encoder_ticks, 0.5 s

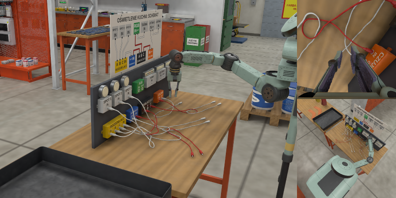R joints 35 106 -87 79 101 -97 111, 815 40 96, 4 -8 -100, 92 40 1, 22. Torso joints 576. Base. Camera 132 1888 729, 40 -86 -32, -90 -43 3
2448,3257,1054,2947,3193,944,3313,22,576,0,0,2048

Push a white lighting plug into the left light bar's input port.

2564,3243,1033,2979,3222,972,3654,22,577,0,0,2048
